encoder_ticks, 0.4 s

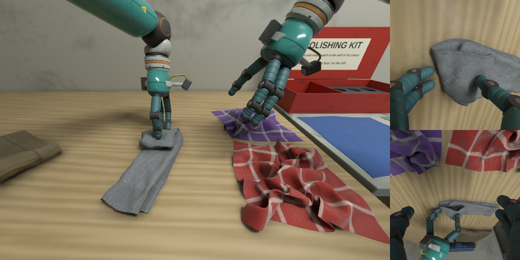R joints 61 49 -39 96 90 -82 -130, 483 -100 945, 0 50 -86, -100 -1 0, 125, tips 0 -72 145, 12 70 147, -12 70 146. L joints 98 24 -108 46 -52 82 -145, 517 91 851, -33 0 -95, -95 -3 33, 61, tips 0 39 145, 12 -39 147, -12 -38 146. Torso joints 480. Base. Head 0 33. Camera 197 0 1055, 84 0 -54, 0 -100 0
2746,2600,1599,3140,3072,1113,573,125,0,-72,145,12,70,147,-12,70,146,3161,2319,819,2574,1453,2976,398,61,0,39,145,12,-39,147,-12,-38,146,480,0,0,2048,2048,2423

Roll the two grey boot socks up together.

2746,2601,1599,3140,3072,1113,573,125,0,-72,145,12,70,147,-12,71,146,3161,2322,819,2583,1454,2976,401,40,0,27,145,12,-27,147,-12,-26,146,480,0,0,2048,2048,2423
